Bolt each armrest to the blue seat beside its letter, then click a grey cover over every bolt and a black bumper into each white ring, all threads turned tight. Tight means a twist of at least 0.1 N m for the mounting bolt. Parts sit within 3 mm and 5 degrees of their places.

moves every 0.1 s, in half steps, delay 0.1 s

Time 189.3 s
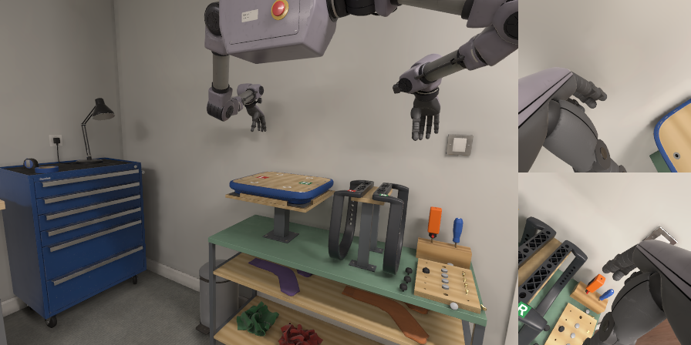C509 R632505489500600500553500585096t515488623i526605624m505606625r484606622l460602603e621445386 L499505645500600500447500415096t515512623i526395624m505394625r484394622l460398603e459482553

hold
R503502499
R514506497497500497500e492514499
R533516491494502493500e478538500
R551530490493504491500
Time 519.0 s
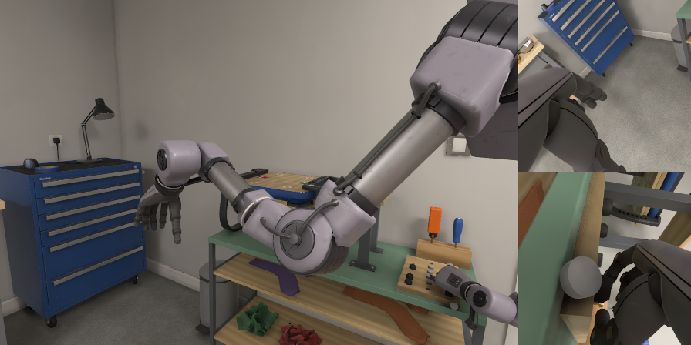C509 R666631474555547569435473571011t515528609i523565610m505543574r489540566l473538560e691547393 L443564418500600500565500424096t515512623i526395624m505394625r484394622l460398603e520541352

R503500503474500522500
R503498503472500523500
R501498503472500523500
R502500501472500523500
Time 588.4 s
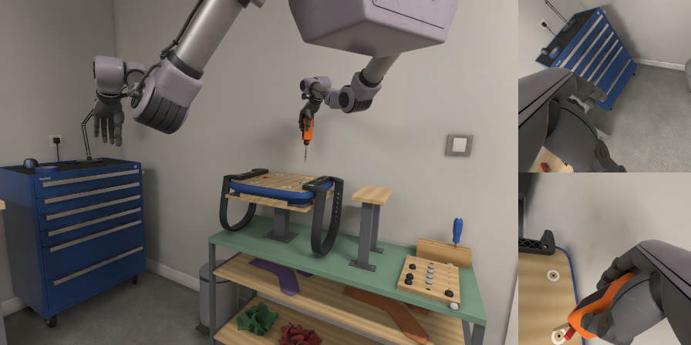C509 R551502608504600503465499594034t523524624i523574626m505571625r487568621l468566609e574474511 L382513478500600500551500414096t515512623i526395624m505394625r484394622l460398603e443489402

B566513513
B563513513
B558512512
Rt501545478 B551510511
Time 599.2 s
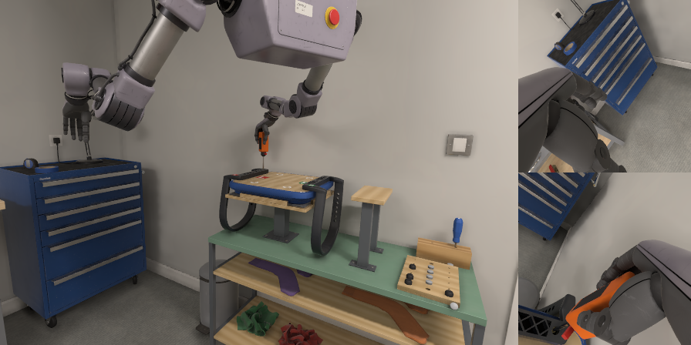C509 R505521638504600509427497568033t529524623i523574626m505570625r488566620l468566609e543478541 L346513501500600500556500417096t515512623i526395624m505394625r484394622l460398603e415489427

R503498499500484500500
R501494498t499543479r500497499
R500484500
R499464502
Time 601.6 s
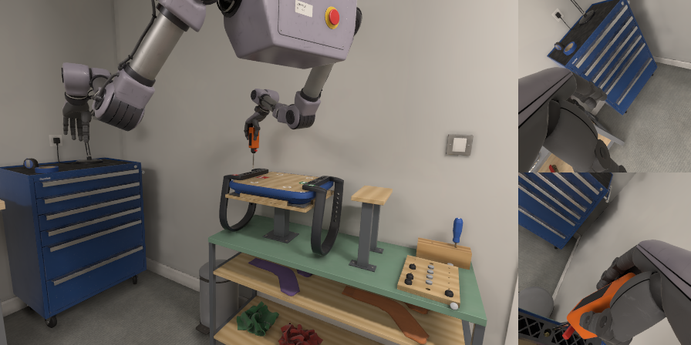C509 R491515617503600509426497567034t524524624i523574626m505571625r487567621l468566609e538489527 L346513501500600500556500417096t515512623i526395624m505394625r484394622l460398603e415489427

R502514488503496497500
R502518488
R501514496
R500510500502500501500
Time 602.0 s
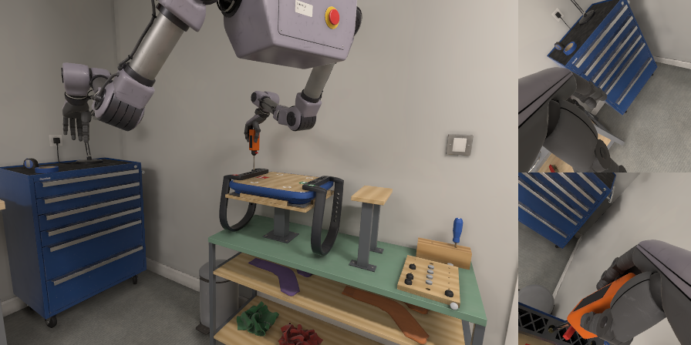C509 R492518615504599510425497566034t523524624i523574626m505571625r487568621l468566609e539491524 L346513501500600500556500417096t515512623i526395624m505394625r484394622l460398603e415489427

R500508500
R498504499
R496500500
R494498500
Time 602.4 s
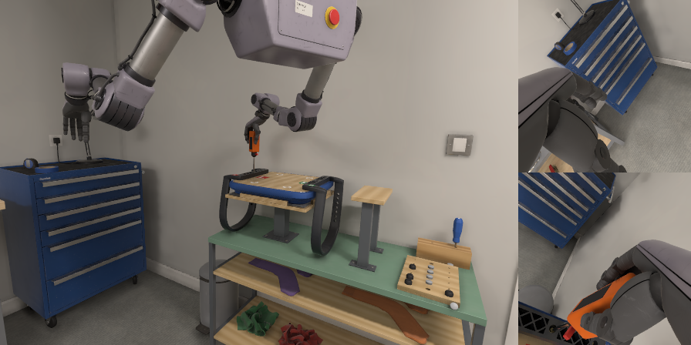C509 R492520615504599511425496566034t523524624i523574626m505571625r487568621l468566609e539492524 L346513501500600500556500417096t515512623i526395624m505394625r484394622l460398603e415489427

hold
R498496499
hold
hold
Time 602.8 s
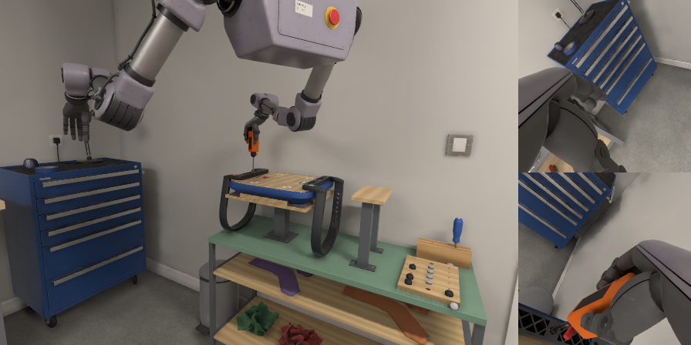C509 R491519615504599511425496566034t523524624i523574626m505571625r487568621l468566609e539491524 L346513501500600500556500417096t515512623i526395624m505394625r484394622l460398603e415489427

hold
hold
R499500502
R499506502t500545478i498471490
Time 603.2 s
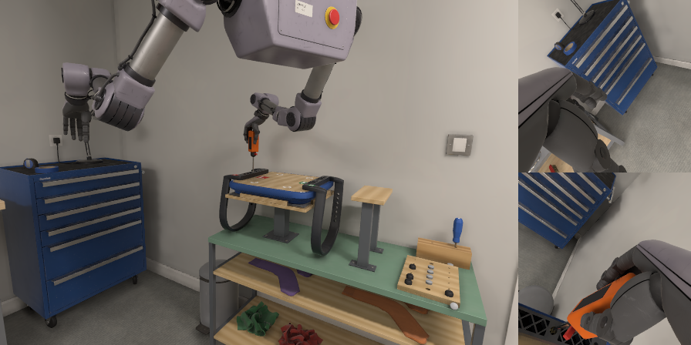C509 R491520615504599511425496566034t523524624i523574626m505571625r487568621l468566609e539491524 L346513501500600500556500417096t515512623i526395624m505394625r484394622l460398603e415489427

R501510503
R502512501
R503514499
hold
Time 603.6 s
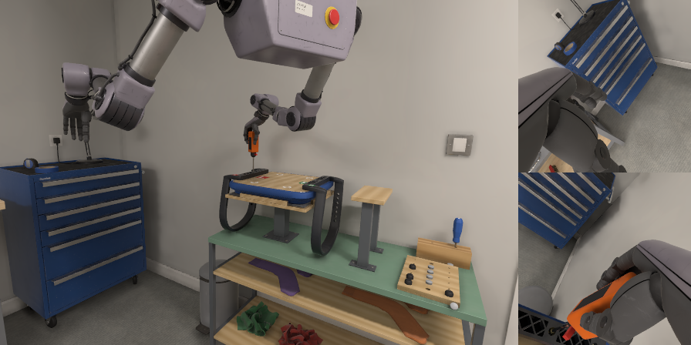C509 R491520616504599511425495566034t524524624i523574626m505571625r487568621l468566609e539491524 L346513501500600500556500417096t515512623i526395624m505394625r484394622l460398603e415489427

R501512496
R501512496498502499500
hold
hold
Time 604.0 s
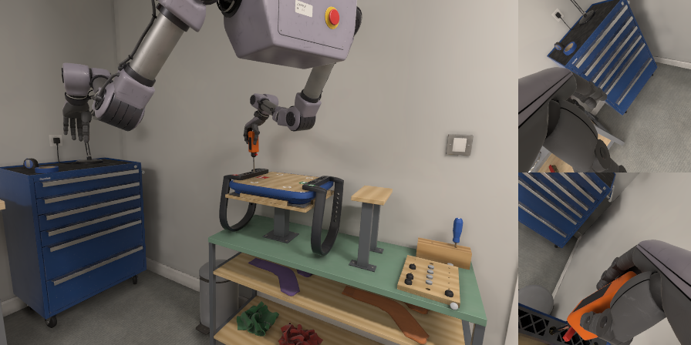C509 R491520616505599510426496567034t524524624i523574626m505571625r487568621l468566609e538491524 L346513501500600500556500417096t515512623i526395624m505394625r484394622l460398603e415489427

hold
hold
hold
hold
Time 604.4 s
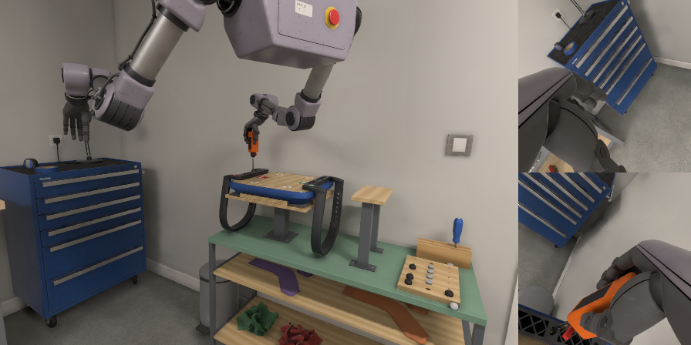C509 R491520616504599510426496567034t524524624i523574626m505572625r487568621l468566609e538491524 L346513501500600500556500417096t515512623i526395624m505394625r484394622l460398603e415489427

hold
hold
R501512496500502500500
hold
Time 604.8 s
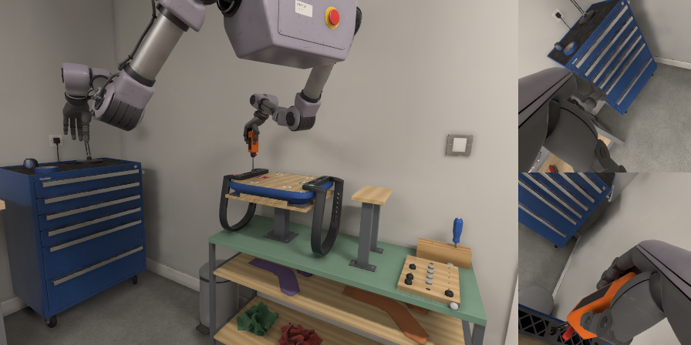C509 R491520616504599510426496567034t524524624i523574626m505572625r487568621l468566609e538491524 L346513501500600500556500417096t515512623i526395624m505394625r484394622l460398603e415489427

hold
R503512497
hold
hold
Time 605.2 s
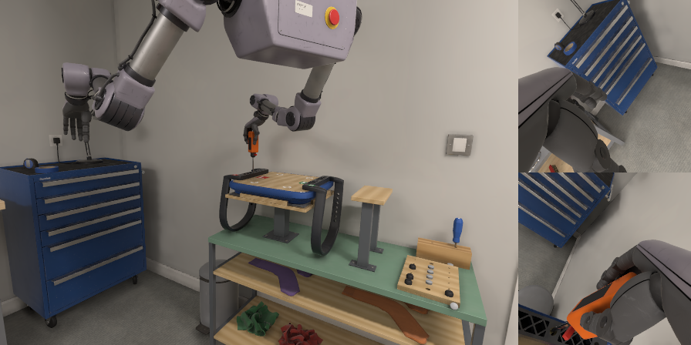C509 R491520616504599510426496567034t524524624i523574626m505572625r487568621l468566609e538491524 L346513501500600500556500417096t515512623i526395624m505394625r484394622l460398603e415489427

hold
R503512499
hold
R501512496500502500500
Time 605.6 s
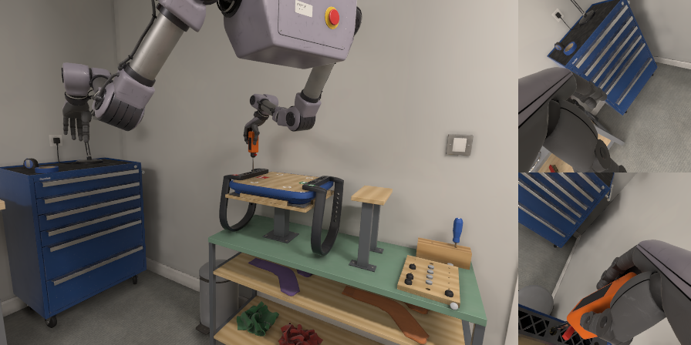C509 R491521616504599510426496567034t524524624i523574626m505572625r487568621l468566609e538491524 L346513501500600500556500417096t515512623i526395624m505394625r484394622l460398603e415489427

R501512496
hold
hold
hold
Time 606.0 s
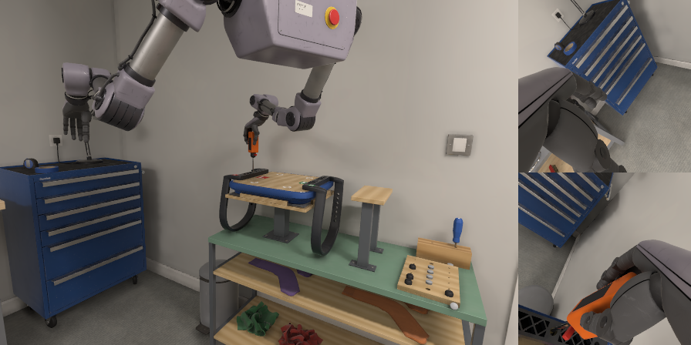C509 R491521616504599510427496568034t524524624i523574626m505572625r487568621l468566609e538491524 L346513501500600500556500417096t515512623i526395624m505394625r484394622l460398603e415489427

R503512499
hold
R503512497
R501512496
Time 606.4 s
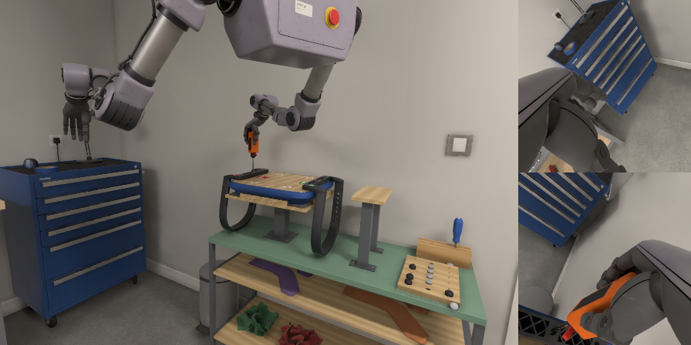C509 R491521616504599510427496568034t524524624i523574626m505572625r487568621l468566609e538491524 L346513501500600500556500417096t515512623i526395624m505394625r484394622l460398603e415489427

R501512496501502498500
hold
hold
R503514499
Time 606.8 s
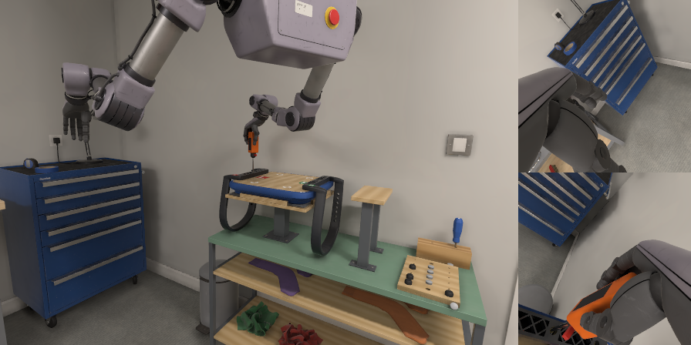C509 R491521616505599511427496569034t524524624i523574626m505572625r487568621l468566609e538491523 L346513501500600500556500417096t515512623i526395624m505394625r484394622l460398603e415489427

hold
hold
R501512496
hold
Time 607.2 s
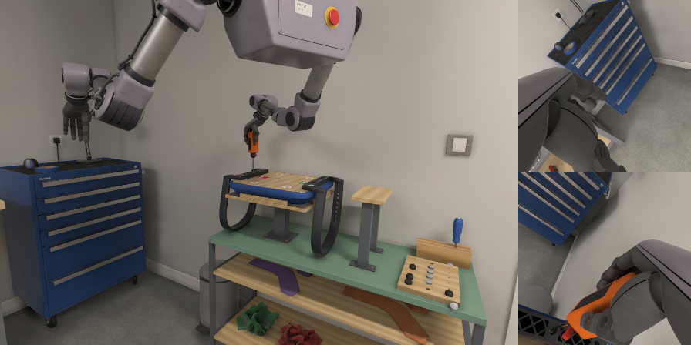C509 R491521616505599510427496569034t524524624i523574626m505572625r487568621l468566609e538491523 L346513501500600500556500417096t515512623i526395624m505394625r484394622l460398603e415489427

R501512496500502500500
hold
hold
hold
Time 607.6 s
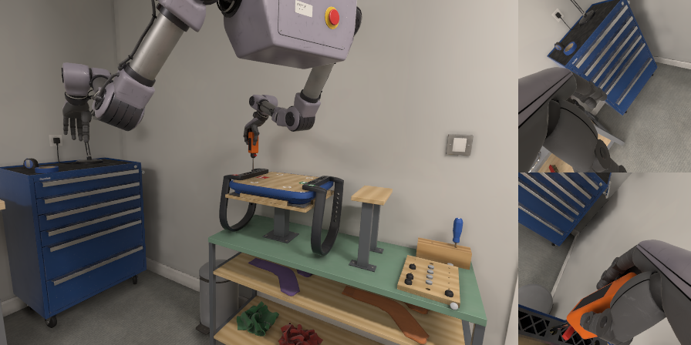C509 R491521616505599510428496569034t524524624i523574626m505572625r487568621l468566609e538491523 L346513501500600500556500417096t515512623i526395624m505394625r484394622l460398603e415489427

hold
R503512497
hold
hold
